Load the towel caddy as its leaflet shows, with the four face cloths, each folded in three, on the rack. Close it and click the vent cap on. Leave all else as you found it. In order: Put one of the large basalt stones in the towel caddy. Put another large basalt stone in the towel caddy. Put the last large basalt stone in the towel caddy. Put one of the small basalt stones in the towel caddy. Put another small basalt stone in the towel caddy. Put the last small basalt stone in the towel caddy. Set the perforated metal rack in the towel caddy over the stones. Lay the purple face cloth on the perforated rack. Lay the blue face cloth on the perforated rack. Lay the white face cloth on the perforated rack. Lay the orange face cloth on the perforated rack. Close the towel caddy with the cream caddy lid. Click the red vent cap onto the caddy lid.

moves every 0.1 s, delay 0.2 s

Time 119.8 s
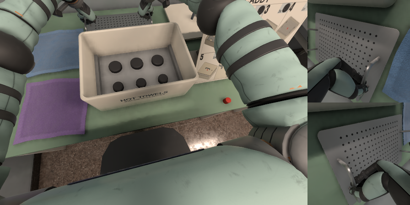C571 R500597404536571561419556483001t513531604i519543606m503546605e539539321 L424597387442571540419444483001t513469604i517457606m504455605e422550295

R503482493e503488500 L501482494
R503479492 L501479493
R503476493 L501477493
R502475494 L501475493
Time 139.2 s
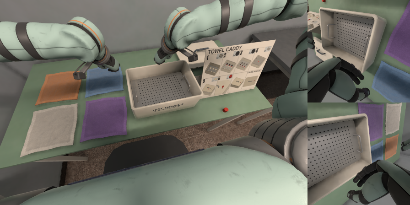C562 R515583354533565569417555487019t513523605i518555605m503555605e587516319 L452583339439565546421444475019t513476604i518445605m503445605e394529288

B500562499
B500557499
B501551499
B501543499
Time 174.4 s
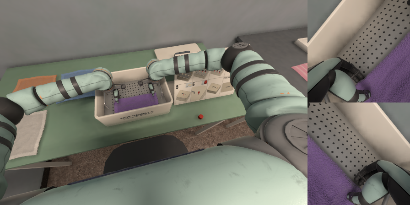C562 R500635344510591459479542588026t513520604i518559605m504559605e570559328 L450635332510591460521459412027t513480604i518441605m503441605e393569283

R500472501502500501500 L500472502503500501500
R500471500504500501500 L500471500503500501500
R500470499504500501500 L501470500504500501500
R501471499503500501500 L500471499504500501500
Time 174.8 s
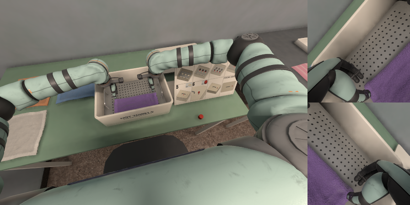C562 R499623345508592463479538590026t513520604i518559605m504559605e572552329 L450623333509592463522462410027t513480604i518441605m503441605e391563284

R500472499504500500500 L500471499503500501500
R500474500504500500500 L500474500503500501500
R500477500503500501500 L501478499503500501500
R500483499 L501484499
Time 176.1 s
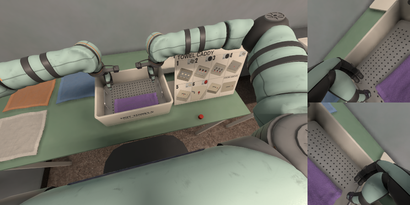C562 R499607345506595470478531593026t513520604i518559605m504559605e572541328 L449606334506595470523469408027t513480604i518441605m503441605e386553284

B502544501
B502551501
B503556501
B503561501
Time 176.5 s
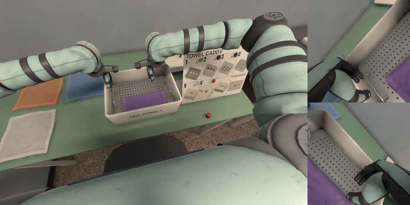C562 R499607345507595470478531593026t513520604i518559605m504559605e571541328 L449607334507595470523469408027t513480604i518441605m503441605e385553283

B503564501
B503565501
B503565501
B503564501
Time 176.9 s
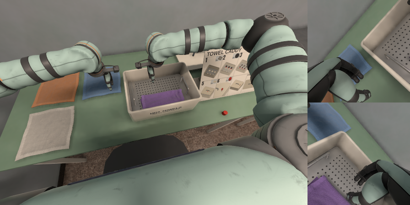C562 R499607345506595470478531593026t513520604i518559605m504559605e571541328 L450607334507595470522469408027t513480604i518441605m503441605e385553283

B503559501
B502554501
B502547501
B502539500
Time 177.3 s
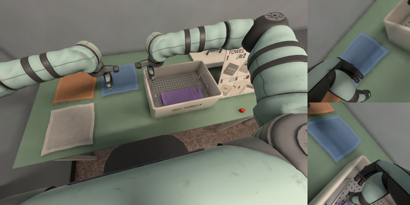C562 R500607346507595470478531593026t513520604i518559605m504559605e573541329 L450607334507595470522469407027t513480604i518441605m503441605e387553284

B502530500
B501521501
B500510501
hold
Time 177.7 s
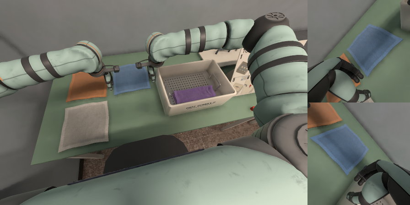C562 R500607346507595470478531593026t513520604i518559605m504559605e576541329 L451607334507595470522469407027t513480604i518441605m503441605e390553285

hold
hold
hold
hold
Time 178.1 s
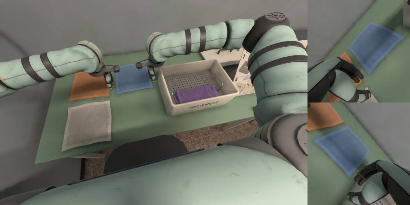C562 R500607346506595470478531593026t513520604i518559605m504559605e575541329 L450606334507595470522469407027t513480604i518441605m503441605e389553284

R497500502501500500500t500496500i500504500m500504500 L497501502501500500500t500503500i500496500m500497500
R498503506502500500500t500490500i500509500m500510500 L498503506t500509500i500491500m500491500
R498507511503500501500t500488500i500511500m500511500 L498506511503500501500t500511500i500489500m500489500
R497510518504500501500 L497510517505500501500
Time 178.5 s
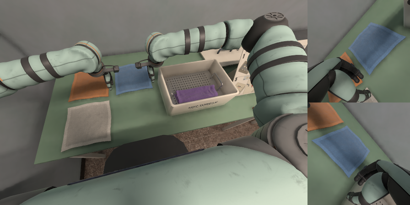C562 R499607347507595471478530593029t513519604i518561605m504561605e575542329 L450607335507595471522470407029t513482604i518440605m503440605e390554285

R495513522505500501500 L495513523506500501500
R493514525506500501500 L494515525506500501500
R493515526507500502500 L493515526506500502500i500499500
R494515526507499502500 L494515526507500502500
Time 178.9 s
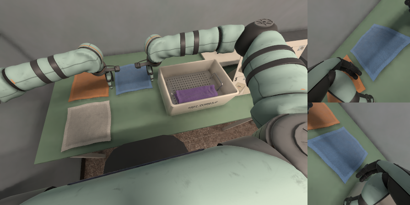C562 R497613356505597477478524595049t513508604i518570605m504570605e571548330 L447613344506597477523476406048t512491604i518430605m503430605e392559285

R494515526507499502500 L494516526507500501500
R494516527507500502500 L494516526507500501500
R494518526507500501500 L494517525507500502500
R493518524507500501500 L494519523507500502500
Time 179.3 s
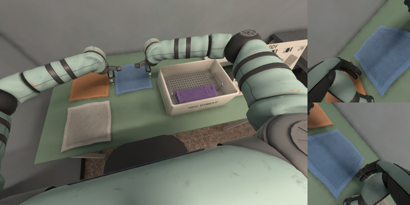C562 R494620368503599486476514596050t513508604i518570605m504570605e567555330 L445620356504599486523485404049t513492604i518430605m503430605e396565287

R494522521506500502500 L495522521507500501500
R496524518506500502500 L496524518506500501500
R497523514505500501500 L496523514505500501500
R498520511504500501500 L497521511504500501500
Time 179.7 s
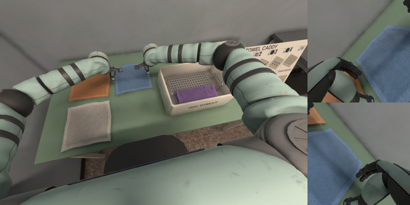C562 R491630379502600494477506597050t513508604i518570605m504570605e561563329 L442630367502600495523495403050t513492604i518429605m503430605e402572288

R498514508503500501500 L499514508503500501500
R499507504502500501500 L499507504
R500502501 L500503501
R500500499501500500500
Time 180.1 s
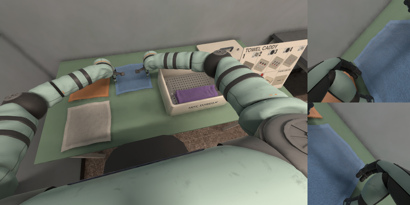C562 R490638384501600499476501597050t513508604i518570605m504570605e557568327 L441639372500600499523499403050t513492604i518429605m503430605e406575289

hold
hold
R501500499 L500500499
R501504499 L500504499
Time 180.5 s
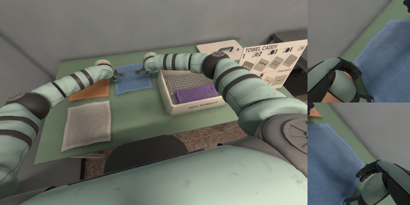C562 R490639384501600500476500597050t513508604i518570605m504570605e556568327 L441639372500600500523500403050t513492604i518429605m503430605e406576289

R501510499 L501509499501500500500
R501514499 L501514498
R501516499 L502516498
R501515498500500501500e492507497 L501515499
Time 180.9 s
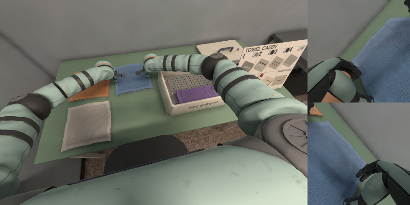C562 R490643385501600500476500597050t513508604i518570605m504570605e555571326 L441643373500600500524500403050t513492604i518429605m503430605e408578289

R501510499 L501510499
R501505499 L501505499
R501502498 L500502499
hold
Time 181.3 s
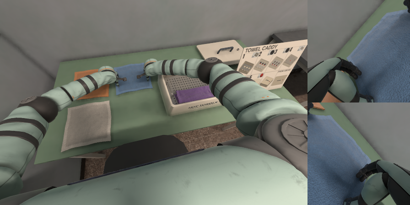C562 R490649385500600500476500597050t513508604i518570605m504570605e553573325 L441649373500600500523500403050t513492604i518429605m503430605e410581289

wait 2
R500499499
R500500499 L501499499
L501500499
R501499499 L500500498
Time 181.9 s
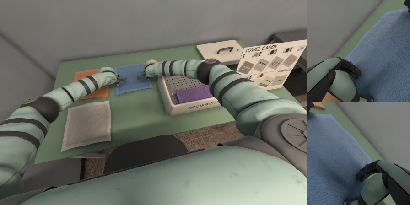C562 R490650385500600500476500597050t513508604i518570605m504570605e553574325 L441650373500600500524500403050t513492604i518429605m503430605e411581289

R501500499
L500499499
R500500498 L500500499
hold
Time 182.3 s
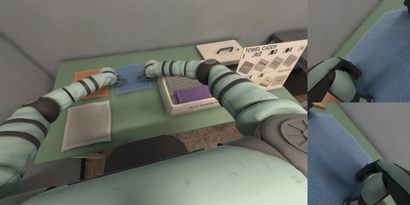C562 R490651385500600500476500597050t513508604i518570605m504570605e553574325 L441651373500600500524500403050t513492604i518429605m503430605e411581289

R501500499
R501501499 L501499499
hold
L500500499
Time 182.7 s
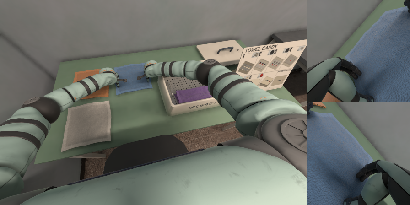C562 R490651385500600500476500597050t513508604i518571605m504570605e552574325 L441651373500600500524500403050t513492604i518429605m503430605e411581289

Ri500500501m500501501
R500501499
L500500499
Lm500500501
Lt500501500
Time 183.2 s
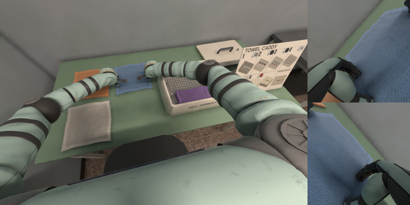C562 R490651385500600500476500597050t513508604i518570606m504570605e552575325 L441651373500600501523501403050t513492604i518429605m503429605e411581289

L500501499
hold
Ri500501499
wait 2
Rt500504500i500498500m500498500 Lt500497500i500503500m500503500
Rt500506500i500494500m500495500 Lt500495500i500505500m500505500
hold
Rt500505500i500495500m500495500 Lt500495500i500505500m500505500
Rt500505500i500495500m500495500 L500501499t500495500i500505500m500505500
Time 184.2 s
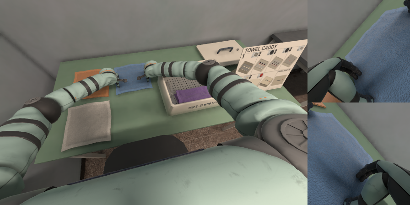C562 R490651385500600500476500597045t513510604i518568605m504568605e552575325 L441651373500600501523501403045t512490604i518432605m503432605e411581289

Ri500495500m500495500 Li500505500m500505500
Rt500504500m500495500 Lt500496500i500505500m500505500
Rt500504500i500496500m500496500 Lt500496500i500505500m500505500
Rt500504500i500496500m500496500 Lt500496500i500505500m500505500
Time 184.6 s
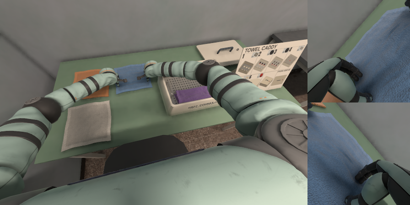C562 R490651385500600500476500597036t512514604i518562605m504562605e552575325 L441651373500600501523501403036t512486604i517437605m503437605e411581289

R501502499t500504500i500496500m500496500 Lt500496500i500505500m500505500
Rt500505500i500496500m500496500 Lt500495500i500506500m500505500
Ri500496500m500496500 Lt500495500i500506500m500505500
R500501499t500505500i500496500m500496500 Lt500495500i500506500m500505500
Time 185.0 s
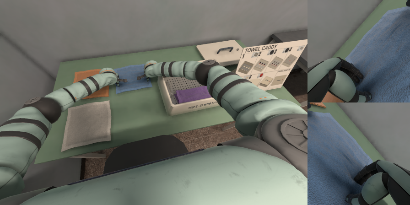C562 R490651385500600500476500597029t512516605i518558605m504558605e552575325 L441651373500600501523501403028t512483605i517442605m504443605e411581289

Rt500505500i500496500m500496500 Lt500495500i500506500m500505500
Rt500505500i500496500m500496500 Lt500495500i500506500m500505500
R501502498t500506500i500496500m500496501 Lt500494500i500506500m500504501
Rt500506500i500496500m500496501 Lt500494500i500507500m500504501
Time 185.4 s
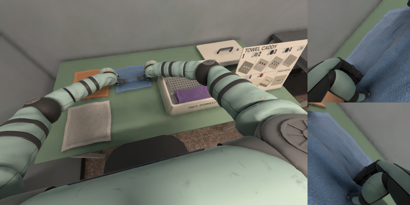C562 R490651385500600500476500597021t512520605i518554605m504553605e552575325 L441651373500600501523501403017t512479605i517449606m504449605e411581289

Rt500506500i500496500m500496500 Lt500494500i500507500m500505500
Rt500506500i500496500m500495500 Lt500494500i500507499m500506500
R500501499t500506500i500495500m500495500 Lt500493500i500507498m500506500
Rt500507499i500495500m500495500 Li500506498m500505500
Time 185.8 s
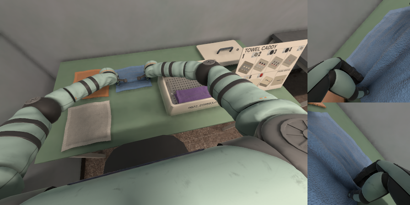C562 R490651385500600500476500597011t512525605i518549605m504548605e552575325 L441651373500600501523501403006t512473605i518455606m504454605e411581289

R500502500t500507499i500495500m500495500 Lt500495499i500503499m500504499
Rt500505500i500495500m500494500 Lt501484495i499511496m500505497
Rt501503499i500494499m500496500 Lt503474490i498517492m501508495
Ri500494498m500500499 L499501499t504467485i497522489m501511494
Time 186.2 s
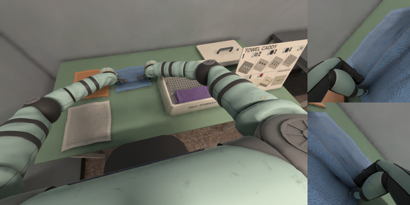C562 R490651385500600500476500597004t512528605i518545606m504544606e552575325 L441651373500600501523500403003t512473606i518456606m503457606e411581290

R501502498t501512497i500494498m500496498
Rt502523492i499489495m500493496 Li497521489
Rt504531487i498483492m501489495 L499501499
Rt504533485i497482491m501489494
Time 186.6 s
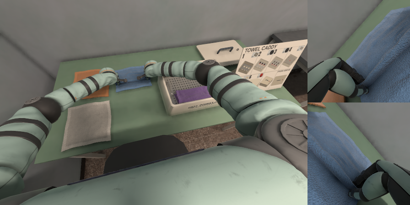C562 R490651385500600500476500597003t512527605i518543606m503543606e552575325 L441651373500600500523500403001t512472606i518458606m503459606e411581289

hold
hold
R501502499 L500502499
hold
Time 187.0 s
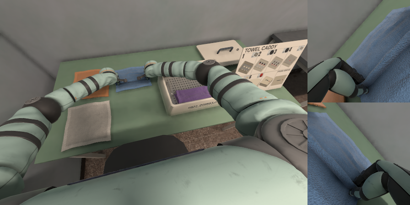C562 R490651385500600500476500597001t512529605i518543606m504542606e552575325 L441651373500600501523500403001t512472606i518458606m503459606e411581289

L499501499
hold
L499502499
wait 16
R501500500 L499499499
R501495500 L499494499
R501488499 L500487499
R501480499 L500479499
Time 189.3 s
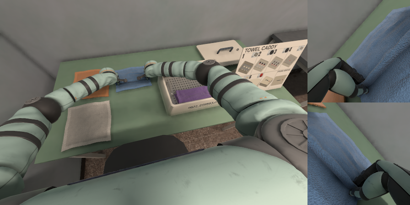C562 R490651385500600500476500597001t512529605i518543606m504542606e553574325 L441651373500600500523500403001t512472606i518458606m503459606e411581289

R501473498 L500474498
R501470498 L500471497
R501471498 L500470498
R501471499 L500471499
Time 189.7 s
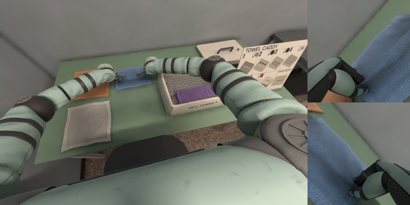C562 R490642384500600500476500597001t512529605i518543606m504542606e557569327 L441642372500600501523501403001t512472606i518458606m503459606e406577288

R501471499e504481506 L500472498
R501471497e504482505 L501471497
R501470497 L500470497
R502470496 L501471496e495484504
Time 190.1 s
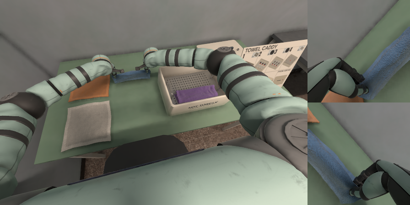C562 R491629384500600500477500597001t512529605i518543606m504542606e561561329 L441629372500600501524501403001t512472606i518458606m503459606e403572289

R502471495 L501471495
R502471495 L501471495
R502472494 L501471494
R503472492 L502472492
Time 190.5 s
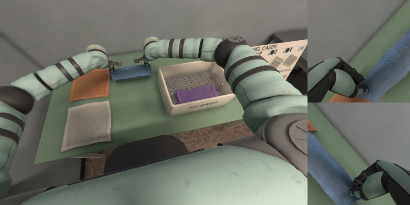C562 R491617383500600500476500597001t512529605i518543606m504542606e564554330 L442617371500600501524501403001t512472606i518458606m503459606e399565289

R504473490500500499500 L503473490
R504473487 L503473487
R504474485 L504474485
R504476484 L504476484
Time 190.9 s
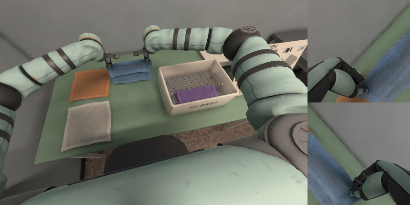C562 R492605379500600500477500597001t512529605i518543606m504542606e568547330 L443605367500600501524501403001t512472606i519458606m503459606e396560289

R505477482 L504478482
R506478481e509483498 L505478481
R505479481 L505478481
R505479481 L505478480
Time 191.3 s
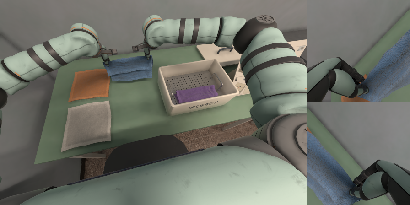C562 R494595372500600500476500597001t512529605i518543606m504542606e572540329 L444595360500600501523501403001t512472606i519458606m503459606e393554287

R505478481 L505478480
R505478480 L505479480499500501500
R506478480 L506479481
R506478480 L506479481
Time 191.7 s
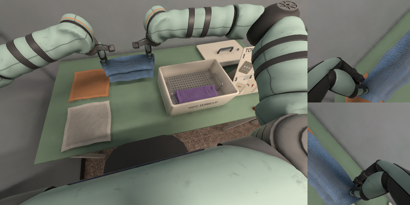C562 R496586364500600501477499597001t512529605i518543606m504542606e576533328 L447585352500600501523501403001t512472606i519458606m503459606e390548286

R505479480499501500500 L505478480
R505479481 L505478481
R504480483 L504481482
R504483485 L504484485
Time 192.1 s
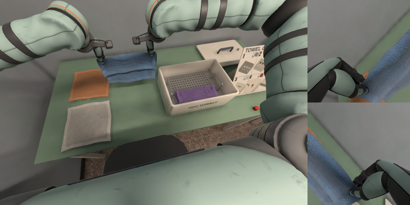C562 R498577355500600500477500597001t512529605i518543606m504542606e579526326 L449576343499600501523501403001t512472606i519458606m503459606e389540285

R503488489 L503488489
R502492494 L502492493
R501496497 L501496497
hold
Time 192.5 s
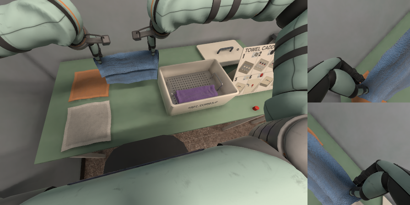C562 R500570350500600500477500597001t512529605i518543606m504542606e580522325 L450570338499600500523501403001t512472606i519458606m503459606e388535284

L500498499
hold
hold
hold
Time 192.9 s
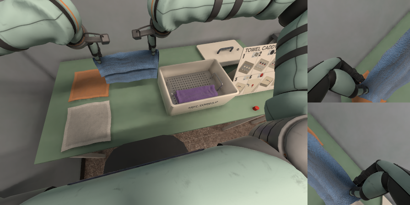C562 R500570350500600500477500597001t512529605i518543606m504542606e580522324 L450570338499600500523500403001t512472606i519458606m503459606e388535284

hold
hold
hold
hold
